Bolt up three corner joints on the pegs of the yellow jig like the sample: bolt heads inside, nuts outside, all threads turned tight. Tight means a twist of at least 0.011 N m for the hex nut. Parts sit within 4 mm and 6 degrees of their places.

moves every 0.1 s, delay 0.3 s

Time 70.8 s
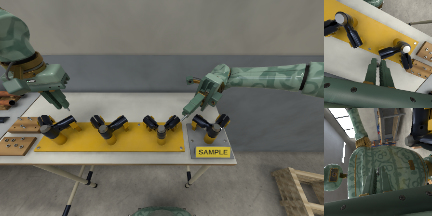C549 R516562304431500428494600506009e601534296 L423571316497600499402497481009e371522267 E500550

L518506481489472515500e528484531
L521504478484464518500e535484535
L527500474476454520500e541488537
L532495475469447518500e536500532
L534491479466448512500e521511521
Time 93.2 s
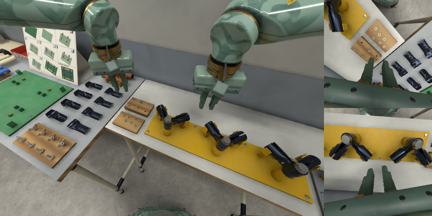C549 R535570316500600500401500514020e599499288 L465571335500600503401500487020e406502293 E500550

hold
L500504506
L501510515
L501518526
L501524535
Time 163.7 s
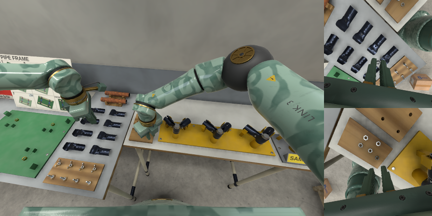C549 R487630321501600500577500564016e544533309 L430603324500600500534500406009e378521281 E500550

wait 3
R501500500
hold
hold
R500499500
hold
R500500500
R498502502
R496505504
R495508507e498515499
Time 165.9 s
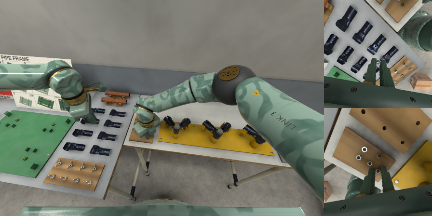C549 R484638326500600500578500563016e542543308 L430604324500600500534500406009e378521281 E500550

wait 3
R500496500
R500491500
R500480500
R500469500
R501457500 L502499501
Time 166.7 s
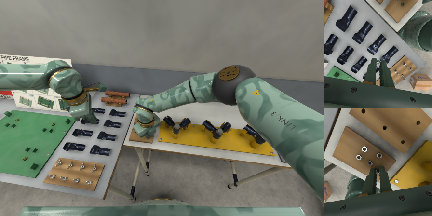C549 R484637326500600500578500563009e542543308 L430604324500600500534500406009e378521281 E500550

R502449501 L506499503
R504449504 L516500509
R509456510 L526500515
R519472520 L536499521
R528486531 L540499523
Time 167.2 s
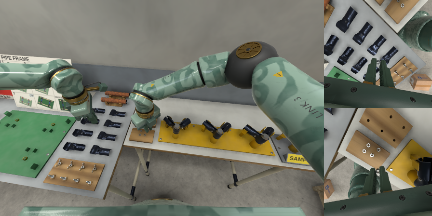C549 R484619326499600500578500563009e546529309 L431604325500600500534500406009e379521282 E500550

R534497538 L533500519
R537503542 L522500512
R536505541 L510499506
R533505537 L503499501
R526504528
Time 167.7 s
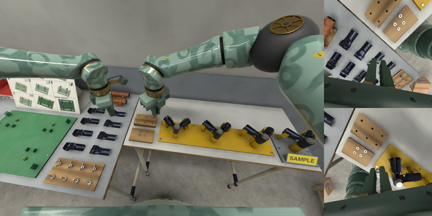C549 R495605339499600500577501563009e555522309 L448604335499600500534500406009e393522295 E500550

R517502518
R508500509
hold
hold
R500500499
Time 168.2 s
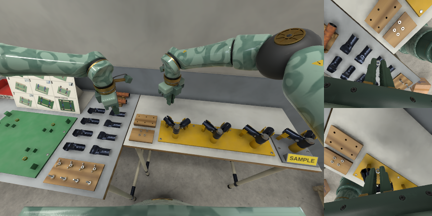C549 R511608356499600500578501563009e561526310 L451604337500600500534500406009e396522297 E500550

hold
hold
hold
R499500499
hold
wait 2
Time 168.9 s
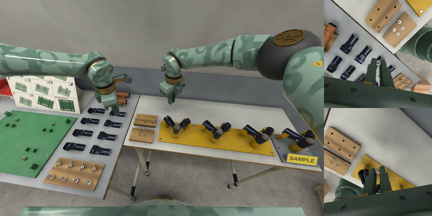C549 R512608357499600500578501563009e561527310 L451604336500600500534500406009e396522297 E500550

B496500495
B483499482
B468498467
B460498460
B462498462
B474498473
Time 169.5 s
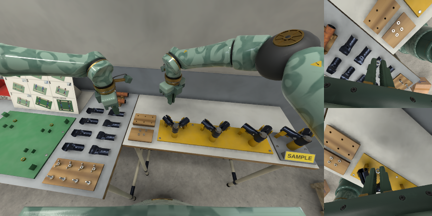C550 R512608356500600499578501563009e561527309 L451604336500600500534500406009e396522295 E500550

hold
R499502505499500499500
R499501503
hold
hold
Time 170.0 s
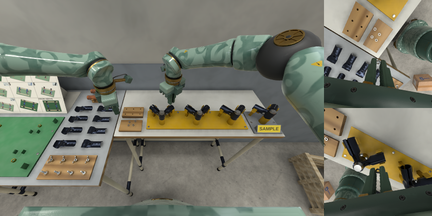C549 R512607357499600501578500563009e561527312 L451604337500600501534501406009e396522299 E500550

hold
hold
R492506503 L504498500500496491500
R483511504 L510494498499492482500
R477519504 L513491498499487472500
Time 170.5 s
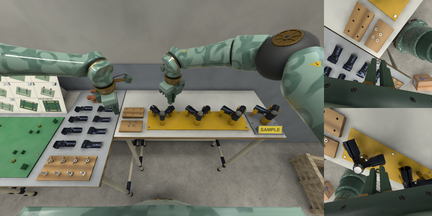C549 R512608357500600500578500563009e560527311 L451604337500600500534500406009e396522298 E500550

R478525505 L516489499498483466500
R486526503 L518488500497481465500
R495523500 L519487500496478465500
R499515497 L519488500493476466500
R498508495 L518489501492475467500
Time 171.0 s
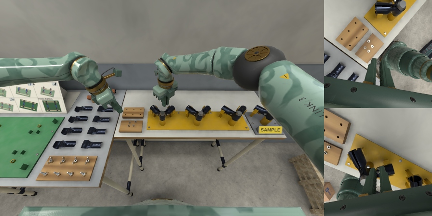C549 R504616359500600499578500563009e550535310 L457601336536593501547483413009e384531289 E500550

R497502496 L520491502495474469500
R498500497 L523494503500473470500
L526500503510476475500
L528506503520478480500e505524498
L528514502527478485500e515536506
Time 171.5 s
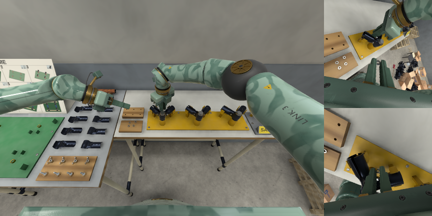C549 R501623358500600500578500563009e547541309 L467595337579558520557442442009e374545275 E500550

R500500499 L525522503530478489500e526554506
L521533503524483491500e533559504
L519541504514489493500e535551503
L517546505504496495500e532537505
L514546506497502496500e527523508
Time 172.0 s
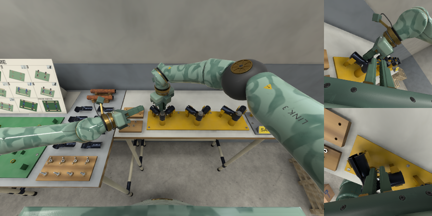C549 R501623358500600500578500563009e547540309 L480600339575512565559442443009e379564274 E500550

L509535505496503498500
L505520503
L502508502
L501502500
hold
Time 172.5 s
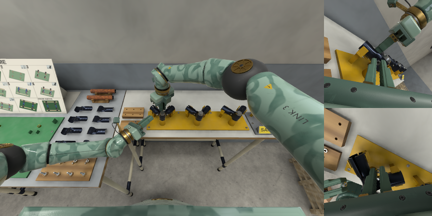C549 R501623357500600500578500563009e547540309 L488622342571499570557441442009e395581277 E500550

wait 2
R499499499
R498499497
R497499496
R497500496
R497500496
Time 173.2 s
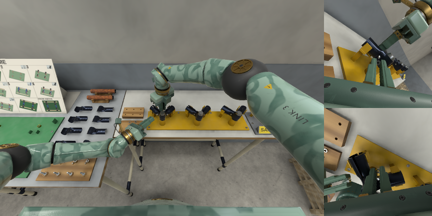C549 R501623358500600500578500563009e547540309 L489624343571500570557441442009e396582277 E500550

hold
hold
R497500496 L503499501
R496500495 L505499504
L507499506
R496500496 L507498506500501500500
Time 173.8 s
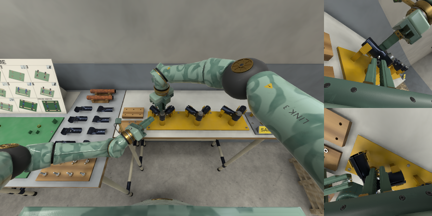C549 R500623357500600501578499563009e547540309 L489624343571500570557441442009e396582277 E500550

L506498504
L503499502
hold
hold
hold
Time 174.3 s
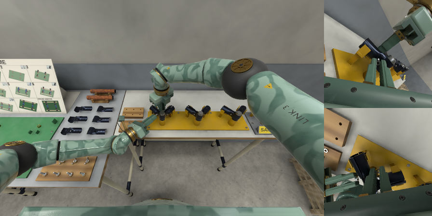C549 R500623357501600501578499563009e547540309 L492624345572500570556441442009e399583279 E500550

hold
hold
L499499499
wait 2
L500499500
L502500501
L502500501
L502500501
hold
L501500500
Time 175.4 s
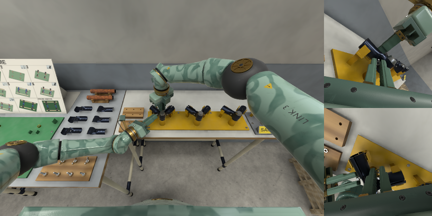C549 R500623357501600501578499563009e547540309 L493624346572500570556441442009e399583280 E500550

hold
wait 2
L501500500508500509500
L501500500523500524500
L501500500534500534500
L501500500538501537500
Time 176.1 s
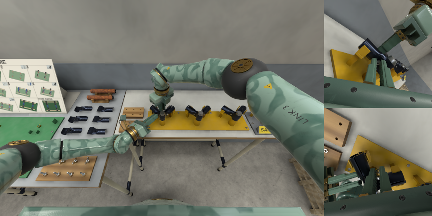C549 R500623357501600501578499563009e547540309 L493624347572500570556441442009e400583280 E500550

L500500499538501538500
L501499499538500539500
L501499499538501538500
L501499499538501538500
L501499499529501529500
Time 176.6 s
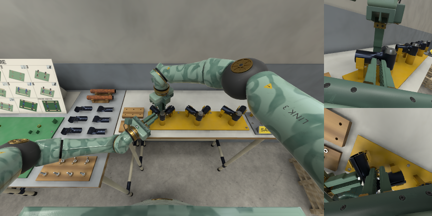C549 R500623357501600501578499563009e547540309 L493624347571500570569519430009e400583281 E500550

L501500499515501515500
hold
hold
L499499498500500500500
L499500497
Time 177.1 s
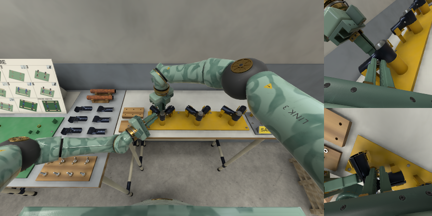C549 R500623357501600501578499563009e547540309 L493624347571500570539583460009e400581282 E500550

hold
hold
hold
L499499499500500500500
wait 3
R496499495 L499499499500500500510
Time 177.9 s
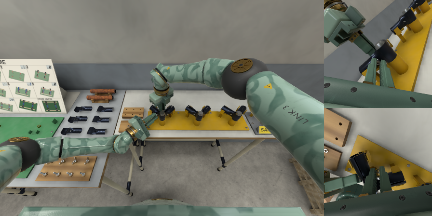C549 R500623357501600501578499563009e547540309 L493624347571500570539583461009e400582282 E500550

L499499499500500500509
hold
hold
L499499497500500499500
L497498495499500498500
L496497493495500492500
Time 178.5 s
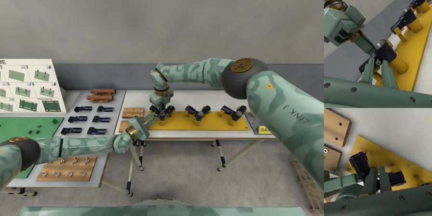C550 R500623357501600501578499563009e547540309 L493624347571500570539583460018e400581282 E500550

L496496494488498478500
L497495496482495466500
L497495497478494458500
L497495498475494453500
L497495499474493452500
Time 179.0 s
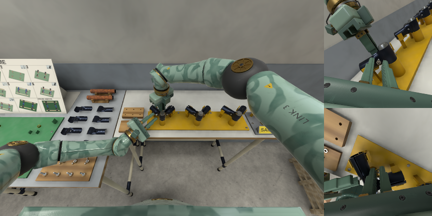C550 R500623357501600501578499563009e547540309 L491623345569494572557566452018e399583279 E500550

L497496499474493452500e515520483
L497498498474493451500e515519483
L497498498474494451500
L497499498474494451500
L497500498474493452500
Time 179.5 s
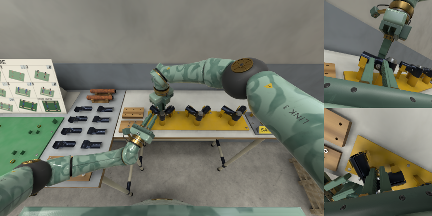C549 R500623357501600501578499563009e547540309 L490621345546481586583474450018e406595270 E500550

L498501497474493452500
L499502497475494454500e510510482
L500503499479495461500
L502504500484496471500
L503506501492498485500
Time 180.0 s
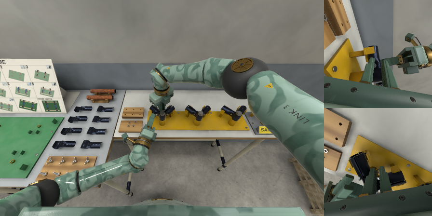C549 R500623357501600501578499563009e547540309 L489621344523496597525404491018e413603259 E500550

L504505502
L502502501500500500500
hold
hold
L497498500500500500482
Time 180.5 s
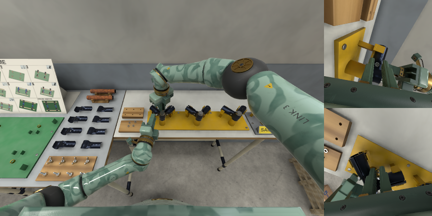C550 R500623357501600501578499563009e547540309 L490624345519508598490401510018e417606255 E500550

L496498501
L497497501501500500500
L498497501
L500497502
L502498502
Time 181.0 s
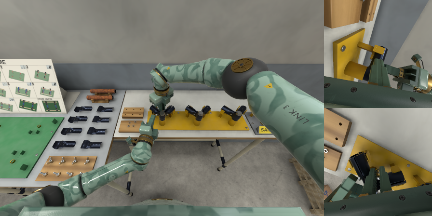C549 R500623357501600501578499563009e547540309 L489624346519509598490401511000e417606255 E500550

L502499501
hold
hold
L501500498
L504502496
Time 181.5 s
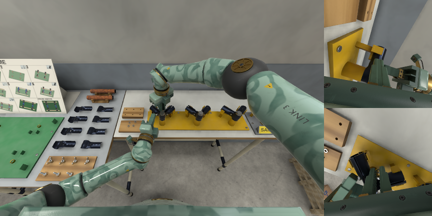C549 R500623357501600501578499563009e547540309 L490623347519508598490401510000e418606256 E500550

L504505496
R496500496 L501509500
L497506503
L494498506
L496491505
L501487501
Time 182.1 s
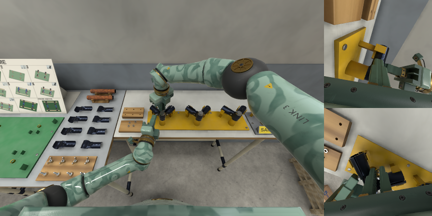C549 R500623357501600501578499563009e547540309 L491625346519508598490401510000e419606256 E500550

L504491497
L506500494
R497499495 L505507495
L502511499
L498507503
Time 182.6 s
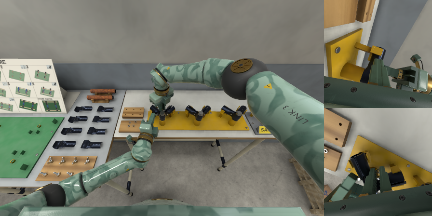C549 R500623357501600501578499563009e547540309 L490623347519508598490401510000e418606256 E500550

L495498506
L496491505
L500486501
L504490497
L507500494
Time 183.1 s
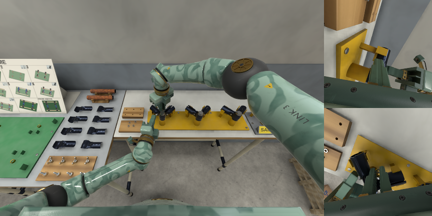C549 R500623357501600501578499563009e547540309 L490626347519508598490401510000e419606256 E500550

L505507495
L501511499
L497507504
L495498506
L496490505
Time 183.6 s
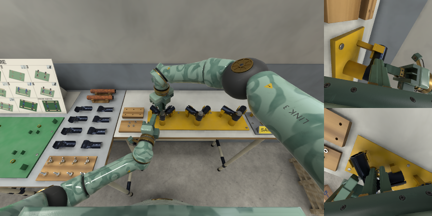C549 R500623357501600501578499563009e547540309 L491624346519508598490401510000e419607255 E500550

L500487501
L504491497
L506499494
L506506495
L502511500
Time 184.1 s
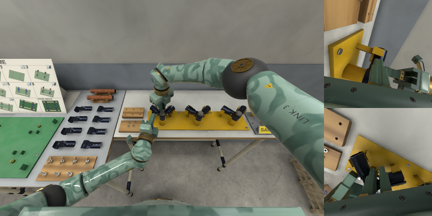C549 R500623357501600501578499563009e547540309 L490623348519508598490401510000e418606256 E500550

L497508504
L494499506
L496491505
L500487501
L504490497
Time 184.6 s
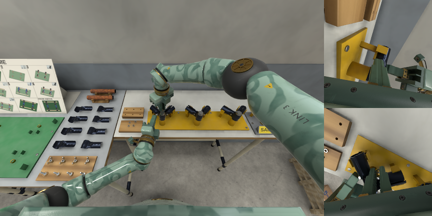C549 R500623357501600501578499563009e547540309 L491626347519508598490401510000e420607255 E500550

L506499494
L506507495500500500500
L501511500
L497508504
L494498506
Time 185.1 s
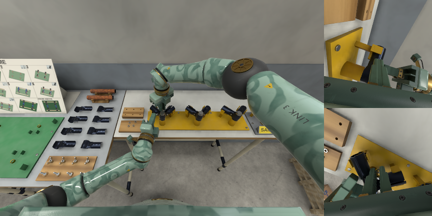C549 R500623357501600501578499563009e547540309 L491623347519508598490401510000e419607255 E500550

L496491504
L500487501
L504491497
L507500494
L506507495
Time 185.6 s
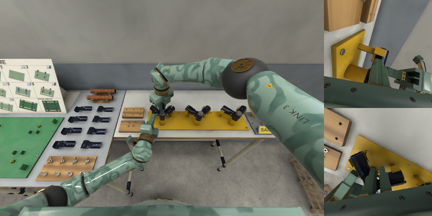C549 R500623357501600501578499563009e547540309 L490624348519508598490401510000e419607255 E500550

L501511499
L497508504
L495498506
L496490504
L500487501
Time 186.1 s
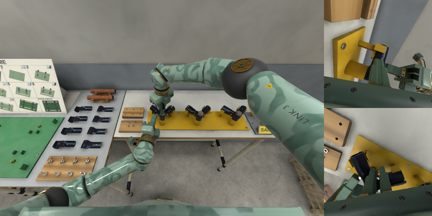C549 R500623357501600501578499563009e547540309 L491625347519508598490401510000e420607255 E500550

L504491497
L506500494
L505507495
L502511499
L498508503
